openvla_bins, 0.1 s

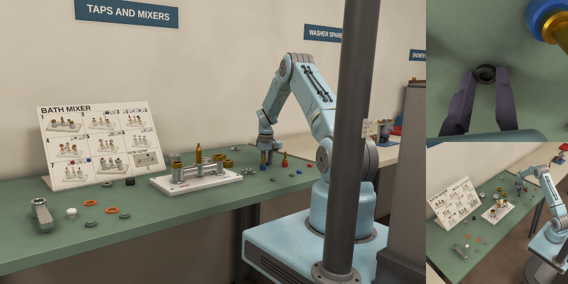R 218 85 1422, -2 98 21, -87 9 -48, 23. Base. Camera 397, 1 -98 -21

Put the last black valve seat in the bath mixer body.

127 117 124 128 128 128 71 128 128 128
